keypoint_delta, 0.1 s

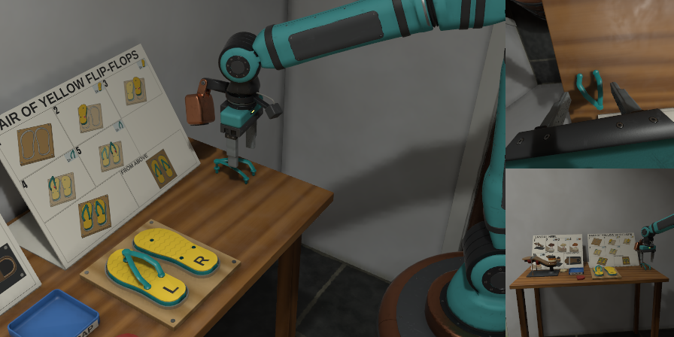R -17 759 1181, 0 100 0, -44 0 -90, 74. Camera 827, 0 56 83, 100 -1 0

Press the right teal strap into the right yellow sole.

R500502500500500500500501500
